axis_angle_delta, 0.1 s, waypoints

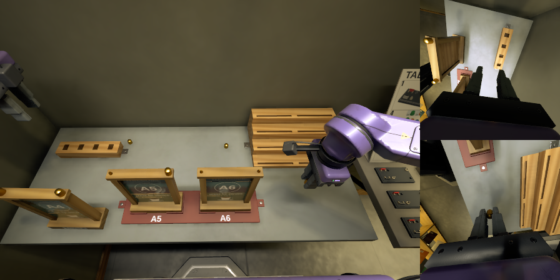R 341 -262 163, 0 -2 -100, 100 -1 0, 15. L 471 428 302, 0 1 -100, 100 -1 0, 34. Head -1 54. Camera 123 -1 656, 58 -1 -81, -2 -100 0

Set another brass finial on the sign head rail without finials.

right position: 0.1 8.0 6.0; rotation: 0.97 -0.16 0.17 1.2; gripper: 0.0
left position: 0.0 0.0 -0.1; rotation: -0.67 0.06 0.74 0.6
head: 0.2 0.0
